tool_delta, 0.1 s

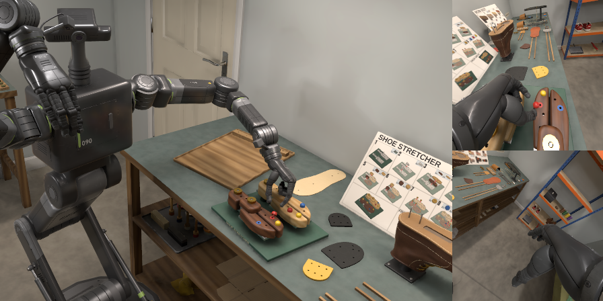R -317 444 930, 0 100 0, 74 0 -68, 96, tips 15 -12 123, 21 106 124, 4 106 125, -13 107 122, -28 104 102. L 216 899 1343, -21 89 -40, -88 0 47, 18, tips 15 -22 124, 16 -67 125, 6 -43 74, -10 -40 66, -21 -39 59. Base. Camera 1022, 3 47 88, 100 -6 0

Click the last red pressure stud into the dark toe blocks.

R500500500500500500500 L501500502500500500498t500496499i500503499m499500500r500500499l500500500 B500500500
